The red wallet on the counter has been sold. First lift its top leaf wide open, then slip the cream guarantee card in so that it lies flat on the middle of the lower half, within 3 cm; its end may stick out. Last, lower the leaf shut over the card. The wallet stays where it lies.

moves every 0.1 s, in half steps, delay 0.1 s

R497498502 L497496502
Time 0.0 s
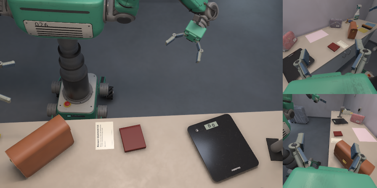C557 R409716396596524512508517402116e319669458 L557715437451524416413483546116e518649480

B499504506
B497515521
R502496503 B494528538
B491536549
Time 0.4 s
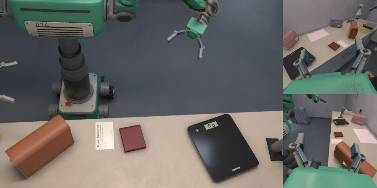C557 R414716395596523515512517402116e322669456 L561714442455525414411484542116e521649483

B491535547
B494526535
L497496502 B498511517
hold
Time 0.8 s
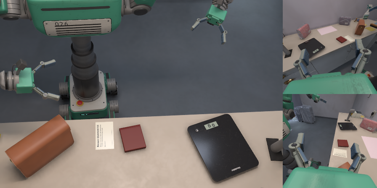C557 R448716400593526527523517404116e345669447 L588717463465523409407482532116e539649499

hold
hold
hold
hold
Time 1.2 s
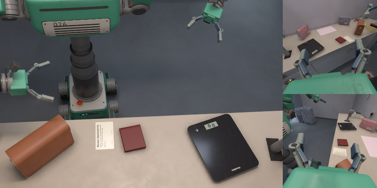C557 R440716398594523526523517404116e343670446 L580714461465524410407484532116e535648499

hold
hold
hold
hold
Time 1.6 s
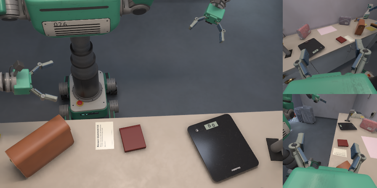C557 R444716399593525527523517404116e345669446 L584716462465524409407483532116e538649499

R496498501499500498460 L492496499500500500497 B500500500
R504502495493506497460 L481498484496498501500
R518508487485512496460 L470504465491494504500
R533514481478520493500 L457510442487492506500
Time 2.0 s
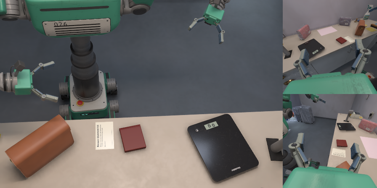C557 R445717398594524523521514403113e345669446 L582716460466522409407483531115e538649499

R541522475471526494460 L445512426484490509500
R547528469465528495460 L438514416484488509500
R550534467461528501460 L437518415486486508500
R550540467459528507460 L437522415489486505500
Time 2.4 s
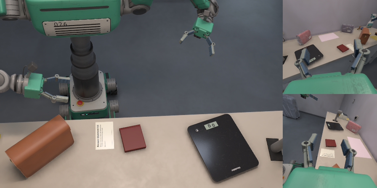C557 R455722392597524502504492400058e344672443 L572719444472510405405480526113e532649494

R548546468459526515480 L437526415494486502500
R546550472461524521500 L437532415500488500500
R541552475464524525500 L438534416507488500500
R535552477468524530500 L441538417513488498500
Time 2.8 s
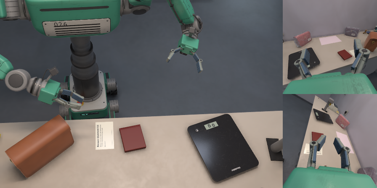C557 R465732386592531478490464407026e345682435 L559726426480507402404479518113e522652485

R530550476473526534500 L438540416518488497500e411524465
R528546478474526536500 L439544418524488495500e430510491
R531544481475526535500 L443548423531488495500e459496515
R533544484475528535500 L447550425538488495500e482488523
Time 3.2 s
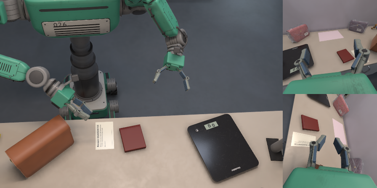C557 R472743380577546456486444418026e348698425 L547735408489521403402480507113e507656479

R531548485478530535500 L446552423544490493500e499488520
R527548483480530534500 L447554422550490494500e517492510
R526548484481530536500 L447556425553490495500e526502491
R524546485483532534500 L449556431554492496500
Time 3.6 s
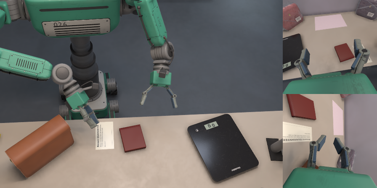C557 R477753376553554435486429431026e366698421 L536747392497551414402483493113e505654483

R524544485482532533500 L449556435554492496500
R522544487483530532500 L457552440551490496500
R521542488483530532500 L464546442548490495500e650566435
R519540489485530530500 L467544447549492497500e613590420
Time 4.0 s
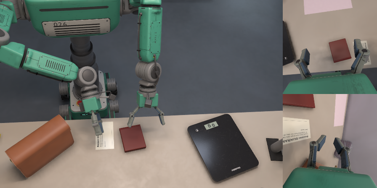C557 R482763373525554419490419443026e389697423 L526759378504579438402491482113e522657477

R517538490485528528500 L464546452550492499500e556602409
R511530492489524523500 L463540462543494499500
R507522495492518516500 L470528472530496498500
R500510500494510509500 L481512487516498498500
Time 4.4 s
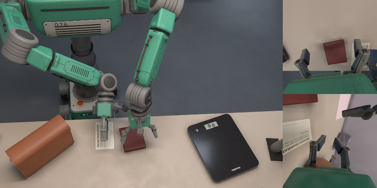C557 R486771370500548413496413452026e410704427 L520769368507594467403499475113e536675461

L489502498
hold
L500496503500500500500
hold
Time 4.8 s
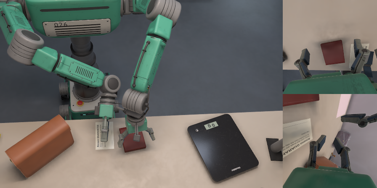C557 R486772370496547412497412453026e414706429 L518770367508596471403500475113e534680456

L498498501
hold
hold
R497496502 L498494504
R495494503 L496492505
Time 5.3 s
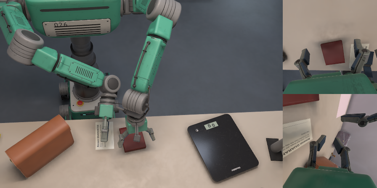C557 R486772370496547412497412453026e414706429 L518770367508596472403500475113e535680456

hold
hold
hold
R496516501
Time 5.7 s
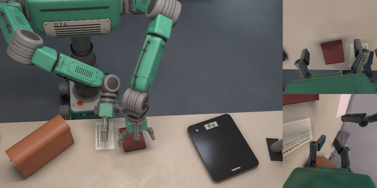C557 R486772371496547412497412453026e414705429 L518769367508596472403500475113e535680457

R496536501
R496552501
R496552501
R495544503
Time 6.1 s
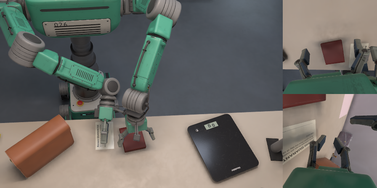C557 R486778370496547412497412453026e415709428 L518770367508596472403500475113e535680457

R496528505
R496512515
R496502525
R494498533
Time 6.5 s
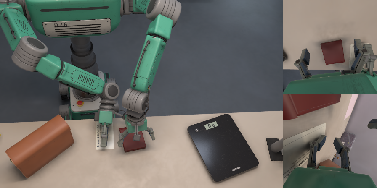C557 R485785371496546412497411454025e416714427 L518770367508596472403500475113e535680457

R494498536
R495498535
R495498535
R494498533e499504498
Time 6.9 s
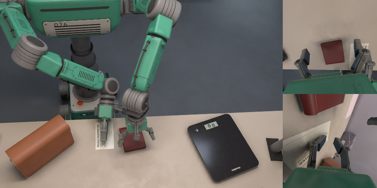C557 R485785378496547412497411454025e417712428 L518769367508596472403500475113e535680457

R495498531e497510495
R496498518e497512495
R497496510e498508497
R496478505e488502494
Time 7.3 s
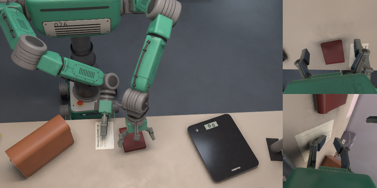C557 R484785383496546412497411454025e416712428 L518770367508596472403500475113e535680457

R496462512e487492495
R495462541503500500500
R492476575504500499500
R491486597504500499500
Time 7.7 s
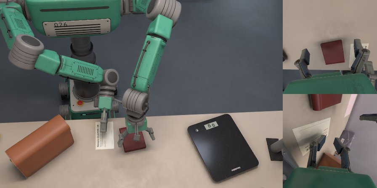C557 R484780386496548412498412453026e414710427 L518770367508596472403500475113e535680457

R489494606506500501500 L498498504
R489500606506502501500 L497512502507500503500
R490504600507502500500 L497526502515500504500
R492522579507502500500 L497538500521500505500
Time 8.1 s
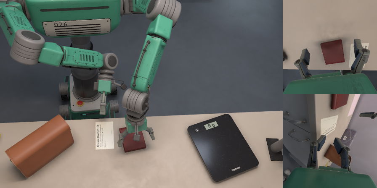C557 R482779407496551414498414449026e416707429 L518770367507596473403500475113e535681456

R493542552507500500500 L496540501521500505500
R495548528 L496538501518500504500
R497540510504500499500 L496530501515500504500
R498522501 L496514501510500503500
